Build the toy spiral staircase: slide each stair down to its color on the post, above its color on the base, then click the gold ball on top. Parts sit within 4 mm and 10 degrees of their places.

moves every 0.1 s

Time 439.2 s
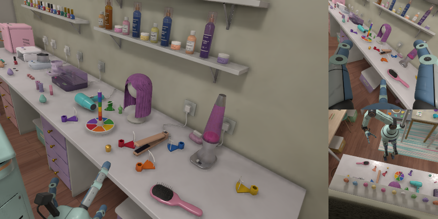C527 R468609339501508600600505499142t500418647i571541647m429541647e437528304

hold
B505500496
B516501487
B532503475
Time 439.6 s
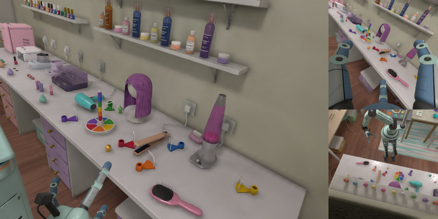C527 R468609340503507600600505496142t500418647i571541647m429541647e437528305

B546503464
B554503458
B556503456
B552503459
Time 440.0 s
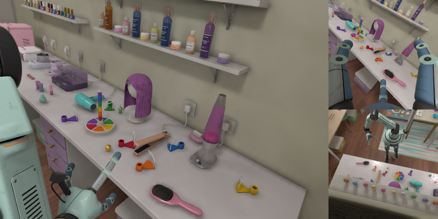C527 R473609352516508598599505484142t500418647i571541647m429541647e437528319

B544503465
B531502475
B515501488
hold
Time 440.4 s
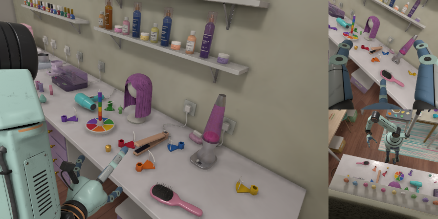C527 R476609357522508597597505478142t500418647i571541647m429541647e438528328

hold
hold
hold
hold
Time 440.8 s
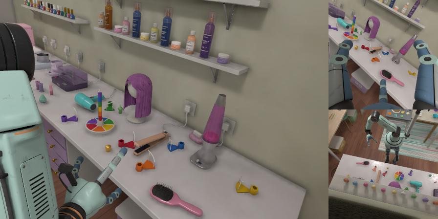C527 R475609356522508597597505478142t500418647i571541647m429541647e438528328

hold
hold
R506499506497500501500t500508500i493496500m507496500
R512499513494500503500t500512500i490494500m510494500
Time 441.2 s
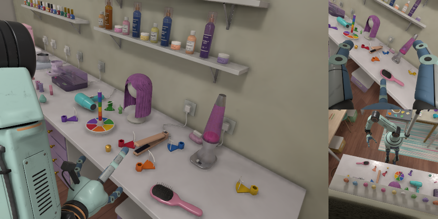C527 R477609358521511597597505478139t500422647i567539647m433539647e438527329

R518498521490501505500t500511500i490494500m510494500
R522497526487502507500t500509499i491495499m509495499
R523496531486502508500t500506500i491495500m509495500
R522495533485503508500t500505500i490495500m510495500
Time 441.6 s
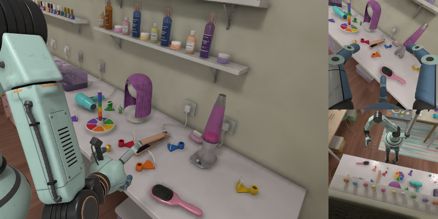C527 R486608370521531593596511474112t500434647i555532647m445532647e436519343

R520494534485504508500t500505500i490494500m510494500
R518493535485504507500t500507500i490494500m510494500
R514492536485505507500t500508500i490494500m510494500
R511491536485506507500t500508500i490494500m510494500
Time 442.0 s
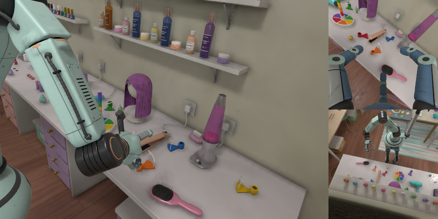C527 R493606385523554581593514465089t500442647i543525647m457525647e429509360

R506491535485507507500t500508500i490494500m510494500
R503492533485507506500t500508500i490494500m510494500
R500492532485507505500t500509500i489494500m511494500
R497492530485508504500t500511500i490494500m510494500
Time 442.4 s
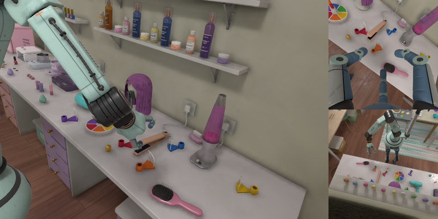C527 R494603399525573564587511452064t500453647i531518647m469518647e416502373

R495491528484508503500t500512500i495497500m505497500
R493491527484508501500t500512500i497498500m504498500
R493491526484508498500t500506500i498499500
R493491525485507496500t500506498i489494496m511494496
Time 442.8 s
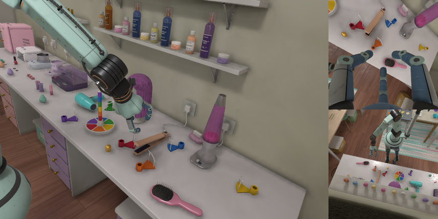C527 R492600409533585541581497441048t500465647i527515647m474515647e401497381

R494490527485504495500t500505500i499500500m501500500
R495491530485502493500t500509498i491495497m509495497
R496495536486499492500t500502501i505503502m495503502
R496499542486497493500i504502501m496502501
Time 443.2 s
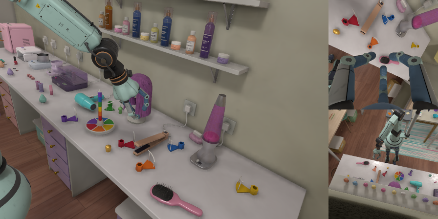C527 R490596423543587523579476443037t500471646i522513646m478513646e393496384

R496505546485497495500
R496511547485498497500
R495516545485501499500
R493518541486505501500
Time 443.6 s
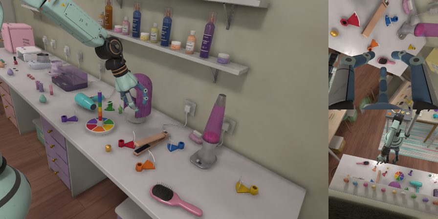C527 R487601443546589503578461451044t500470647i526515647m474515647e399499393

R489517537487509501500
R485515534488512501500
R480512530490514501500
R475511527492515502500
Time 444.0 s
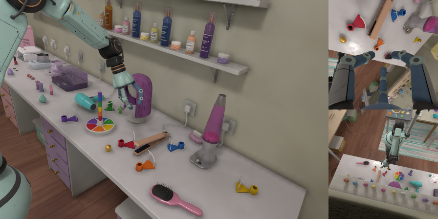C527 R479607457543588480569453444044t500470647i526515647m474515647e406507409

R471509524493514503500
R470508520494513504500
R475506516496510503500
R482503510497507502500
